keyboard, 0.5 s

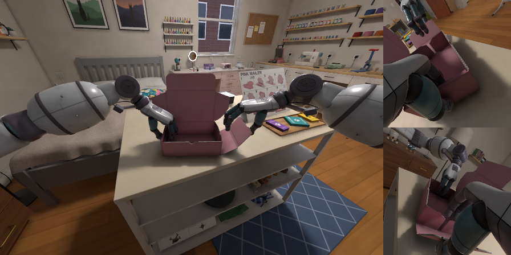R 188 288 444, -34 94 6, -92 -35 19, 58, tips 21 17 153, 30 96 154, 6 96 154. L -122 347 462, 1 100 1, -100 1 -3, 3, tips 21 -50 150, 29 -73 152, 6 -74 153. Base. Head 1 32. Camera 1183, 0 53 85, 100 0 0

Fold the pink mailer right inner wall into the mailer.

R> a98 r34 s1 k2 l9 x3 thumb -1 2 0 L> x3
